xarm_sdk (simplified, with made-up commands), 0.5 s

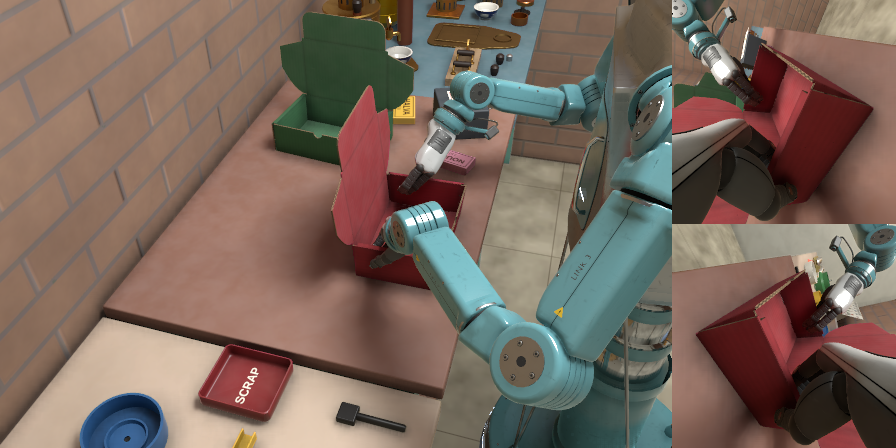R 456 -118 49, 50 -4 -86, 9 100 1, 3, tips 8 42 121, 17 59 124, 5 61 125. L 459 111 45, 50 4 -87, -9 100 0, 3, tips 12 -40 122, 19 -57 124, 5 -59 124. Base. Camera 215 942 849, 28 -72 -64, -95 -32 -5
right.set_servo_cartesian([455.9, -118.4, 48.7, 179.6, 30.2, 174.7])
right.set_gripper_position(28)
right.move_thumb(8.0, 41.6, 120.6)
right.move_index(17.5, 58.9, 124.4)
right.move_middle(5.2, 60.6, 124.9)
left.set_servo_cartesian([458.9, 110.9, 45.1, -179.7, 29.9, -174.5])
left.set_gripper_position(29)
left.move_thumb(11.6, -39.9, 121.6)
left.move_index(18.7, -57.2, 123.8)
left.move_middle(5.1, -59.1, 124.0)
base.move(0.0, 0.0, 0.0)

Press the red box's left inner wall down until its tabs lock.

right.set_servo_cartesian([455.9, -116.5, 27.5, 179.8, 46.4, 175.4])
right.set_gripper_position(2)
right.move_thumb(14.2, 49.8, 118.1)
right.move_index(20.4, 52.9, 123.0)
right.move_middle(5.2, 56.6, 123.4)
left.set_servo_cartesian([458.8, 109.5, 25.9, -179.7, 46.2, -175.4])
left.set_gripper_position(1)
left.move_thumb(16.2, -48.0, 119.5)
left.move_index(20.4, -50.8, 122.3)
left.move_middle(4.4, -54.6, 122.8)
base.move(0.2, 0.0, 0.0)
